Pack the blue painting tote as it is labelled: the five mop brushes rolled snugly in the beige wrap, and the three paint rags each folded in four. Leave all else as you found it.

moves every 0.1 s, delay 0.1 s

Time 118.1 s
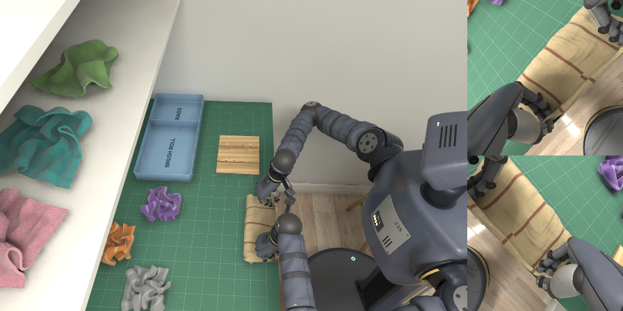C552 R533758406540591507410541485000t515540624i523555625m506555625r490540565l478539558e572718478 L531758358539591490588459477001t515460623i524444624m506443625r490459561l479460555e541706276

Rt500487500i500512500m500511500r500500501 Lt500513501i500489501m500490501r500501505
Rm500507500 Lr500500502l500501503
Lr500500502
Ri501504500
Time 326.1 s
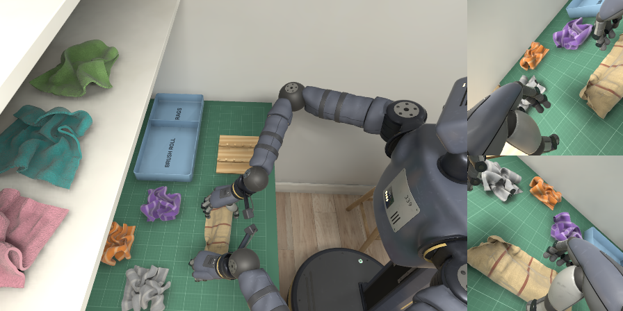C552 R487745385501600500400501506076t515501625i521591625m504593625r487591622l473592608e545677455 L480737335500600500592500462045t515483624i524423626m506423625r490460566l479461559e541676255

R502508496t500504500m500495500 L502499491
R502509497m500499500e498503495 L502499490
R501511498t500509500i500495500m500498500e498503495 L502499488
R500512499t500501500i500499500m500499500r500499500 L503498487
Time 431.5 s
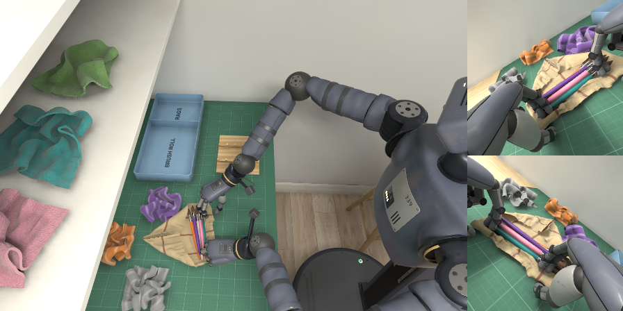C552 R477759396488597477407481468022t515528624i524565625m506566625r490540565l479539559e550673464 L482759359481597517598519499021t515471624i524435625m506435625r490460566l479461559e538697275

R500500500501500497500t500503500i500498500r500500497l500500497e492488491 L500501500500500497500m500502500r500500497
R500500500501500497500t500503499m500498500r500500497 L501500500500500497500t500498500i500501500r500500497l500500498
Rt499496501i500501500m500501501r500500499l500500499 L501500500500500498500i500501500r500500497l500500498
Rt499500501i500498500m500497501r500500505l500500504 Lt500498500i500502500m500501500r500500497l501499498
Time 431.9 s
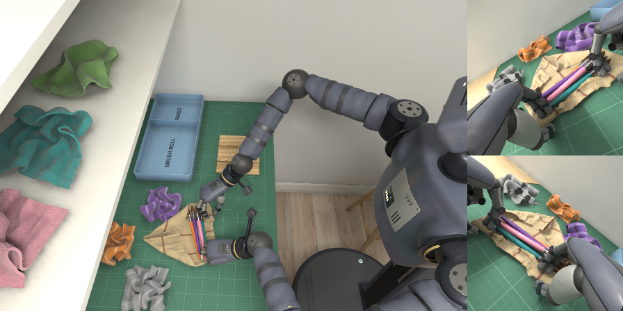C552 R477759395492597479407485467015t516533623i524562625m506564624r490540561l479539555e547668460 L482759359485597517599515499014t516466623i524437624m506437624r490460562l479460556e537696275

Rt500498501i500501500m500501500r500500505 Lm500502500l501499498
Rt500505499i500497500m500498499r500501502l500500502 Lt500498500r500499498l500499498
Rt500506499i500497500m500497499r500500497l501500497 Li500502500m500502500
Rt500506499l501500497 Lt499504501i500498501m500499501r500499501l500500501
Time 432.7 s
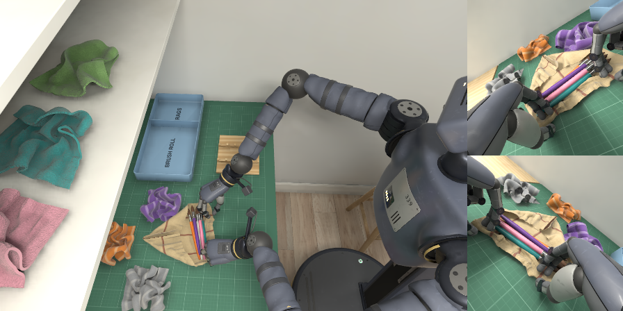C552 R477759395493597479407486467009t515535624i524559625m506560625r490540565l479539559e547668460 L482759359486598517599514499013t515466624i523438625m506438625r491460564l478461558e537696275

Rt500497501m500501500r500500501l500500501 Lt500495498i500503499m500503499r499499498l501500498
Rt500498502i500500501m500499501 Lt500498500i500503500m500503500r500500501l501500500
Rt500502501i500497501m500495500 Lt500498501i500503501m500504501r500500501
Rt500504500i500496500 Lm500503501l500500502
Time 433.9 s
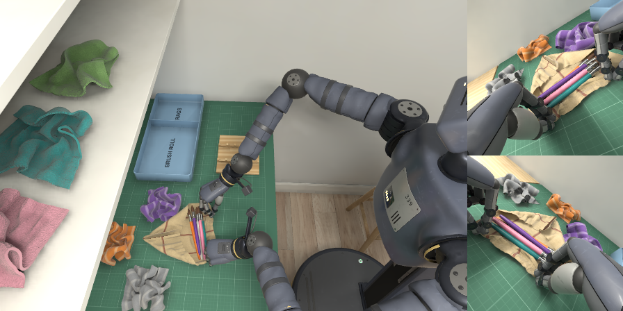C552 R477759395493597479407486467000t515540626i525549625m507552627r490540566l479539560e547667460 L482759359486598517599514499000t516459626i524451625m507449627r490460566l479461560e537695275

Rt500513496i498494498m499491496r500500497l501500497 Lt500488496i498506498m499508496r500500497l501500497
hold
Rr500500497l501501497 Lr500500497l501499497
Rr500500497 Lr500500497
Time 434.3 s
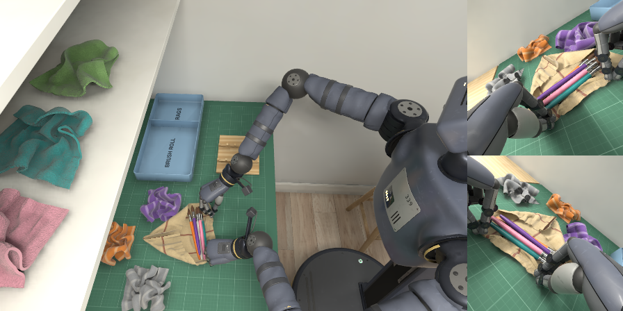C552 R477759395493597479407486467000t515541626i525548625m507551627r490540563l479539557e547667460 L482759359486598517599514499000t515458626i524452625m507449627r490460563l479461557e537695275

Rt500513496l500500498 Ll500500498
Rr500500497l500500498 Lr500500497l500500498
Rl500500498 Ll500500498
Lr500499498l500499498
Rr499501498l500501499
Rl500501499 Lr500499499l500499499
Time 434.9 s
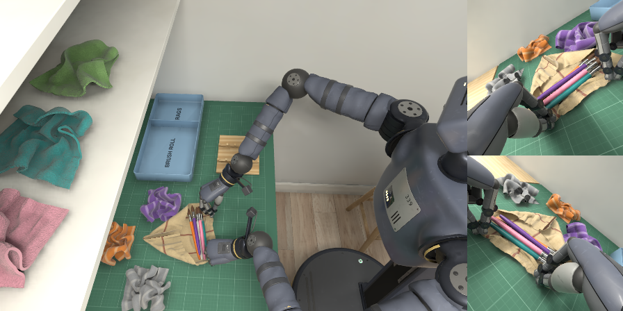C552 R477759395493597479407486467000t515541626i525548625m507551627r490540559l479540553e547667460 L482759359486598517599514499000t515458626i524453625m507449627r490459559l478459553e537695275

Lr500499499
Rr500502499
Lr500499499
R502501500 L501500500
R504500500 L502499500
R506499501 L503498500
R506498501 L504497500
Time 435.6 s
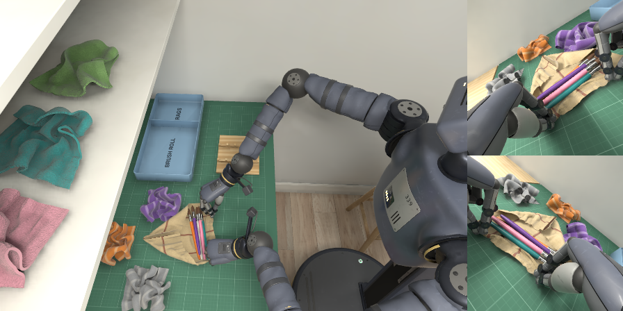C552 R477759395493597479407486467000t516541626i525548625m507551628r490543557l478541552e547667461 L482759359486598517599514499000t515458626i524453625m507449627r490458557l478459552e537695275

R505497500 L504497500
R504497500 L504497500
R505497501 L503498500
R505497501 L503498500
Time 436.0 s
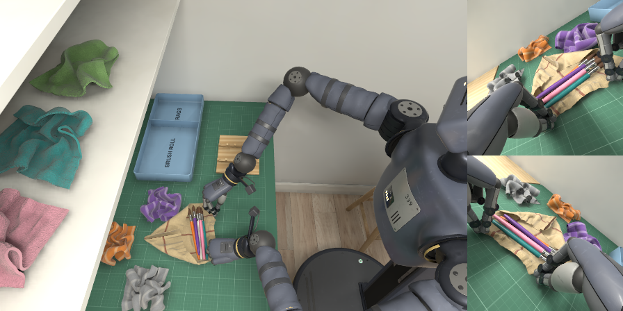C552 R480758396493598479407486467000t515542626i525548625m507549626r490543557l478541552e548667462 L484758359486598517599514499000t515458626i524453625m507450627r490458557l478459552e537695274

hold
L501499500
hold
Rt500501499i499502501m499502499r500499502l500499502
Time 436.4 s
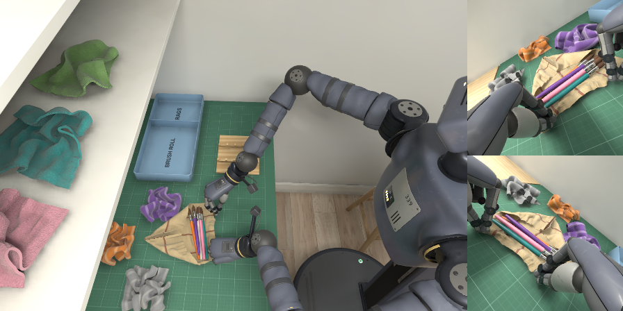C552 R481757396493597479407486467000t515542626i525548625m507549626r490543557l478541552e549667463 L485757359486598517599514499000t515458625i524452625m506452626r490458557l478459552e537695274

Rr500498505l501499504
R501500500i499502500r500498506l501499505
Rt500502499r500499505l501499504
Rt501503499m500499500r500500503
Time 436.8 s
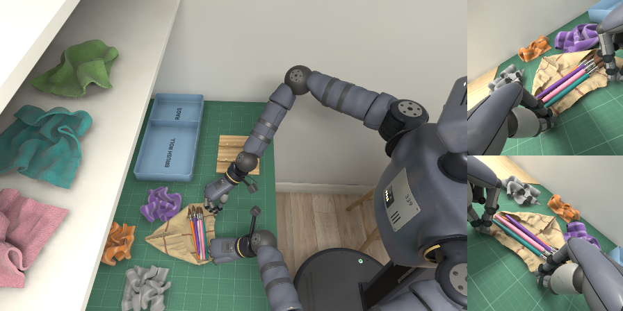C552 R481757396493597479407486467000t515541625i524549625m506551626r490541562l479540557e549667463 L485757359486598517599514499000t515458625i524452625m506452626r490458557l478459552e537695274

Rt501504498m500499499r500500502
Rl500500501
Rm500499499
Rt501505498i500501500m500498499
Rr500500499l500500499
Rt501506499r500500498l500500498
Rt501506498r500500497
Rl500501498
Rt501505498i501502500m500499500
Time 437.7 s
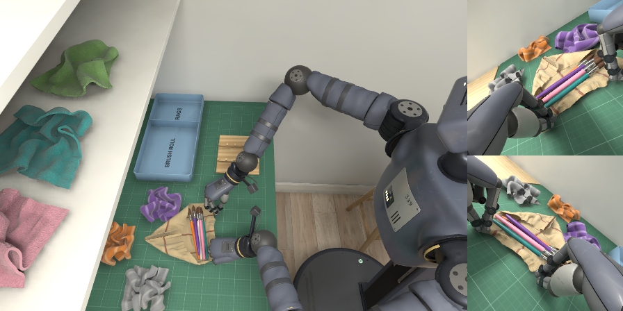C552 R481757396493597479407486467000t514541625i523548625m506550625r490541563l479539557e549667463 L485757359486598517599514499000t515458625i524452625m506452626r490458557l478459552e537695274

hold
Rt501506498
Rt501505498
hold
hold
Rt501506498m500498499
Rr500501499
Rl501500499
hold
hold
Ri501502500
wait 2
Rt501505498
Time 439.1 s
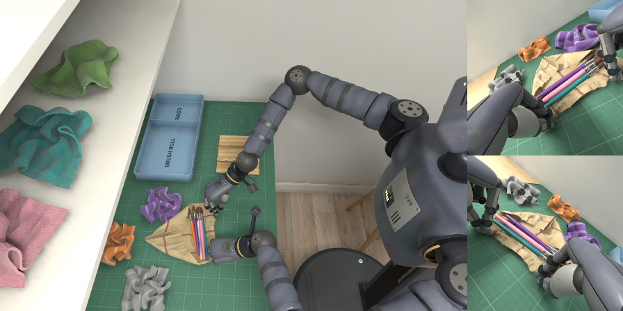C552 R481757396493597479407486467000t514540624i524548625m506550625r490541561l479540555e549667463 L485757359486598517599514499000t515458625i524452625m506452626r490458557l478459552e537695274

hold
hold
hold
hold
hold
hold
hold
hold
hold
Ri501503500
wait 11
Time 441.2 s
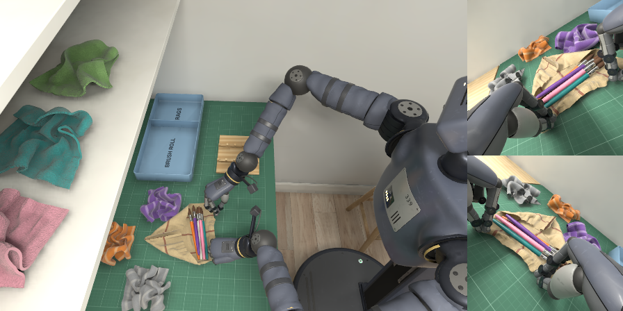C552 R481757396493597479407486467000t514540624i524548625m506549625r490541561l479540555e549667463 L485757359486598517599514499000t515458625i524452625m506452626r490458557l478459552e537695274

hold
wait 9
R500499500501500499500 L501499500500500498500
R500499501501500497500t500504499i501504501m500500499 L502499500500501497500t501491497i498503499m500504498r500500501l500500501
R501499501501500497500t500498499i502506500m500505500r500500502l500500502 L501498500500501497500t500499499i500496500m500496499r500501504l501502503
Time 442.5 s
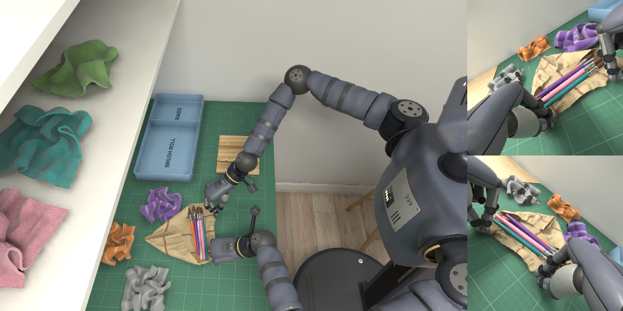C552 R481757396494598480406487467000t514540624i524548625m506549625r490541561l479540555e549666463 L485757359488598517599512499000t515458625i524452625m506452626r490458557l478459552e537695274

R501498501502500497500t500496500i502509501l500498503 L501499501500500497500t500500499l501503504
R501498501502500497500t500489500i501513501m500512501 L501499501500500496500t500509499i500489501m501487500r500501507l500502505
R500498501501500497500t500494501i500508501m500506501r500500502l500499502 L502499501499501496500t500502499i500496500m500497500l500500504
R500499501501500497500t500491500i500510500m500510500 L502498501499501497500t500509499i500489500m500491500e496494501
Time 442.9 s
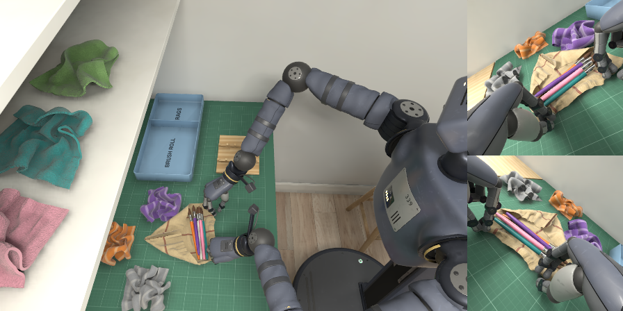C552 R482757397498598482406492467009t514534624i525558626m506558625r490541563l479538558e547661460 L486757359493598517600507498001t515462625i524447626m507444625r490459563l478461557e537694274

R500499501502500497500t500497500i499504499m500504500r500500502l500501501e495490492 L502498501500500497500t500502500i500496499m499499500l501500502e496494501
R500499501502500497500t500493500i499508499m500507500e496490492 L501499501500500497500t500510500i500488500m500490500
R501498501501500497500t501497500i499504500m500503500r500499501e496490492 L501499501499501497500t500503500i500496500m500497500l500500501
R501498501501500497500t501494500i500506500m500506500e496489491 L501499501499501496500t500510500i500490500m500490500
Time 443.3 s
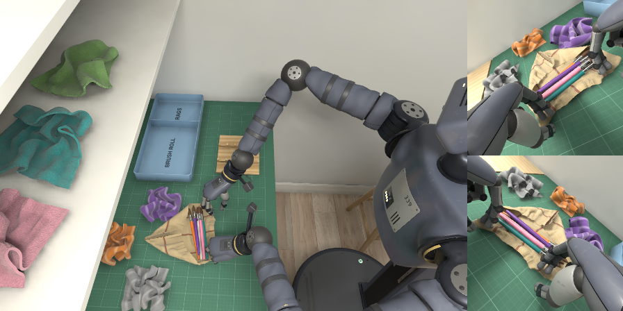C552 R482756397503599484406497467023t514528624i524566625m506565625r490541565l478539559e545657456 L487756360498599516600503497015t515468624i524438625m506437625r490459566l479461559e535692275

R501499501502500496500i499503500r500499501e496488490 L501499501500500496500t500503500i500498500m500498500
R500499500502500496500t500494501i500505500m500506500 L502499501500501497500t500509500i500491500m500492500
R500499501502500497500 L502499500500501497500t500503500i500497500m500498500
R500499501501500498500t500495500i500505500m500505500e497493492 L501499500500500497500t500508500i500492500m500492500
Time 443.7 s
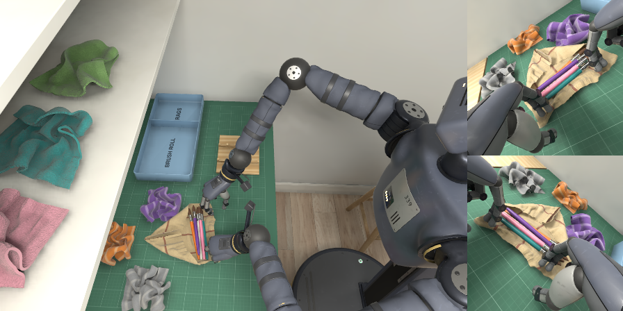C552 R482756398508599486406503467034t515522624i524571625m506571625r490540566l479539559e543652452 L488756360503599516600498496029t515475624i524431626m507431625r490459566l478461560e535691275

R501500501501500497500t500497500e499498497 L501499501500500497500t500503500i500498500m500497500
R501501501t500497500i500503500m500504500e499500498 L501501501499501497500t500506500i500495500m500495500
R500502500501500499500i500502500m500502500e499502499 L501503500
R500504500e500505502 L501504500
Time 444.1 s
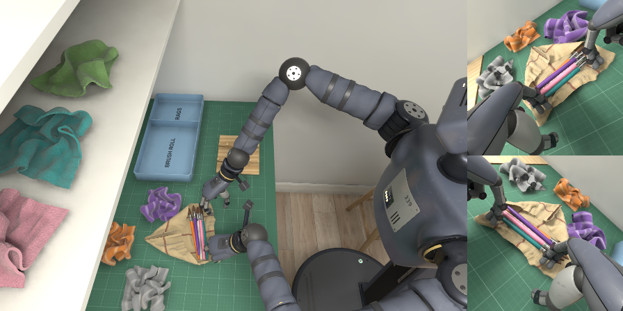C552 R482756398511599487406506467042t515518624i524575625m506576625r490540566l479539559e542650449 L488756360507599515600493495040t515481624i524426626m507425625r490459566l478461560e534690276

R500505500e501507504 L500505500
R501506500e501510505 L500506500
R500505500e501510505 L501505500
R500503501e501507504 L500503500
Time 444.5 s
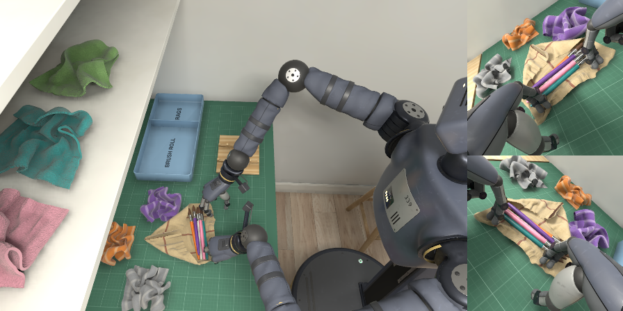C552 R483758398512599488406507467044t515517625i524576625m506576625r490540566l479539559e542653451 L488758360508599515600493495044t514483624i524424625m507424625r490459566l478461560e535691276

R500501500e500503501
hold
hold
R504500500 L503499500
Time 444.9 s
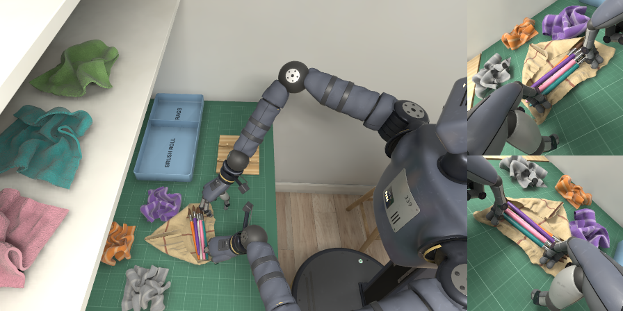C552 R482759398511599488406507467044t515517625i524576625m506576625r490540566l479539559e542654452 L488759360507599515600493495044t514483624i524424625m507424625r490459566l478461560e535691276

R507500500e506507512 L506499501501499500500
R509500501499501499500e507509514 L507500501
R509500501e507508513 L507500501500499500500
R509500501e507507512 L507500500500499500500
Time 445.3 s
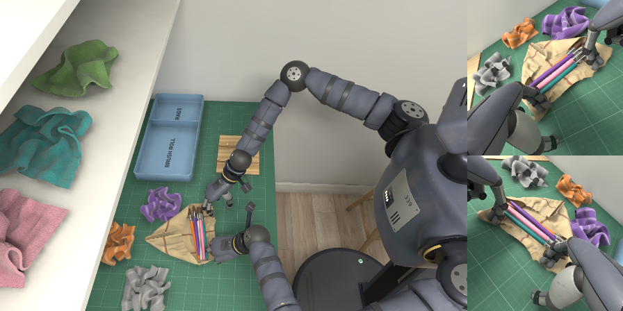C552 R485759398512598487406507468044t515517625i524576625m506577625r490540566l479539559e544657455 L490759360507598516600493496044t514483624i524424625m507424625r490459566l478461560e535692276

R509501500500501500500e506508510 L507500501
R508500500e507509511 L507500500
R508499500499501500500e508508512 L507500501501499500500
R508500501e507507510 L507501501
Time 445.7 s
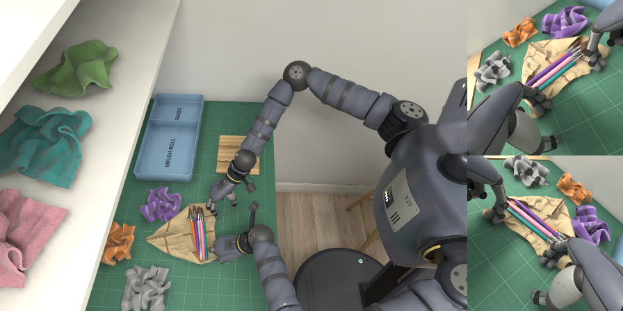C552 R489759398512598487405507469044t515517625i524576625m506576625r490540566l479539559e547660460 L493759360507598516600493497044t514483624i524424625m507423625r490459566l478461560e535692275

R508500500e507509510 L507501501500499500500
R508500500500501500500 L507500500
R508500501 L506499501
hold
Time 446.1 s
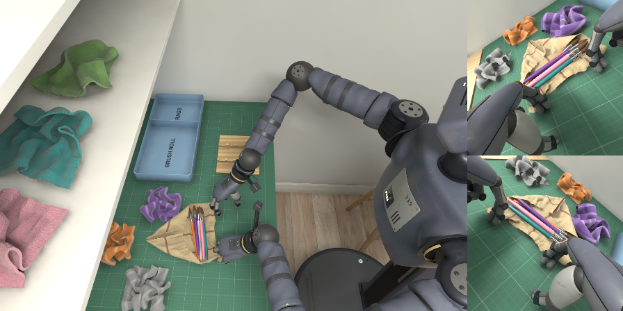C552 R492759399512598486405507470044t515517625i524576625m506576625r490540566l479539559e550664465 L496759361507598517600493498044t514483624i524424625m507424625r490459566l478461560e536693275

L501500500500499500500
R500500499
hold
R500499500 L500498499
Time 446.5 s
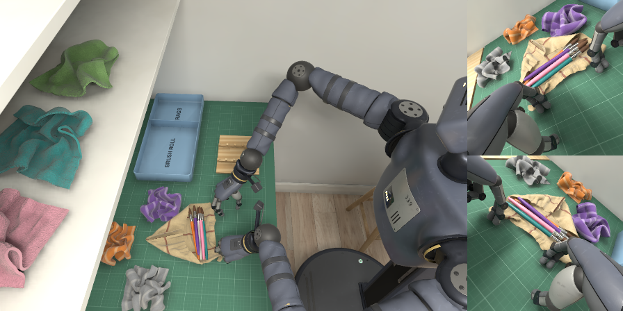C552 R493759399512598486405507470044t515517625i524576625m506576625r490540566l479539559e551664466 L497759361507598517600493499044t514483624i524424625m507424625r490459566l478461560e536693275

R500493503499501501500 L499494497500501501500
R499487505499502503500 L498489495501502503500
R497485507499502504500 L498486494501502504500
R495486507499502504500 L497486494500502504500
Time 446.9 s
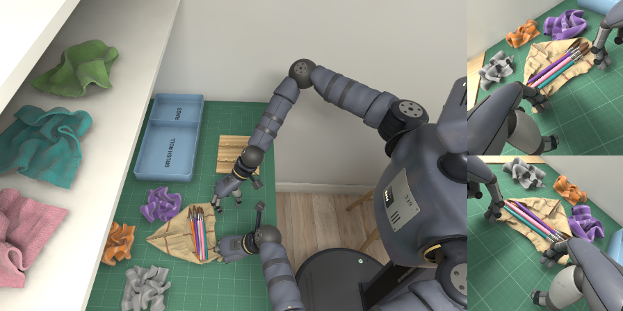C552 R492755400509598485404504472044t515517625i524576625m506576625r490540566l479539559e553664468 L496756360504598517600496497044t514483624i524424625m507424625r490459566l478461560e536692273

R487486505500503505500 L492487494499501505500
R479488504502504506500 L486489493498499507500
R473490503502504506500 L483491494498498507500
R470491502503504506500 L481492494498498507500
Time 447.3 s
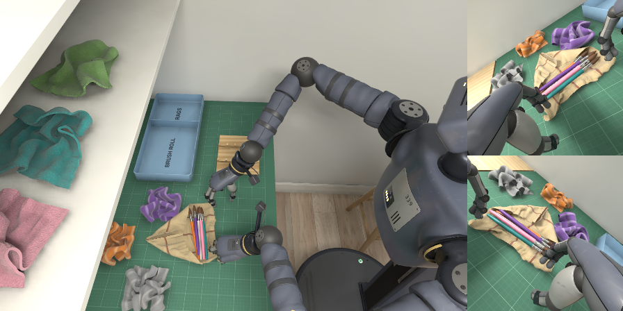C552 R485750402500599485403497476044t515517625i524576625m506576625r490540566l479539559e555663470 L491750357496599515600505497044t514483624i524424625m507424625r490459566l478461560e537690270

R469492502503505506500 L480492495498498507500e497495502
R469493502503505507500 L481493495498498507500i500499500m500499500e497495502
R469492501503504507500 L481493494498498507500e498497502
R469492502503504506500 L480493494498497508500e498498503
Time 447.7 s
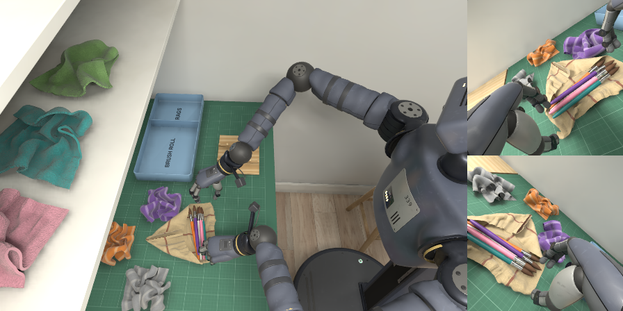C552 R471746404490599490402488483044t515517625i524576625m506576625r490540566l479539559e551665465 L483747354485598512599515500044t514483624i524423625m507423625r490459566l478461560e536688271

R469492502503505506500 L480493494498497508500
R469492502503505507500 L481494494498498507500
R469492502503504507500e489504484 L481493495498498507500
R471493501502504506500e489502483 L482493495499498507500
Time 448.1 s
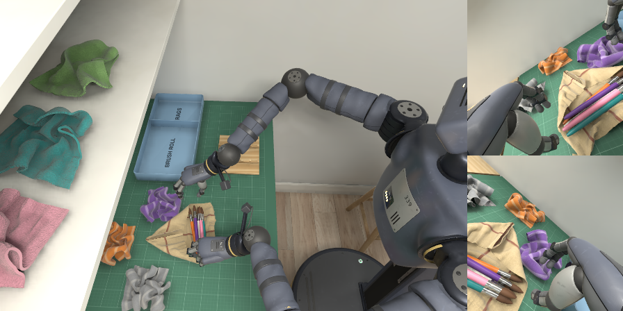C552 R457743405481598495403480488044t515517625i524576625m506576625r490540566l479539559e546666459 L473744352474596509597526503045t514483624i524423625m507423625r490459566l478461560e535688272

R482495500501503504500 L489496497
R495498500501501502500
hold
hold
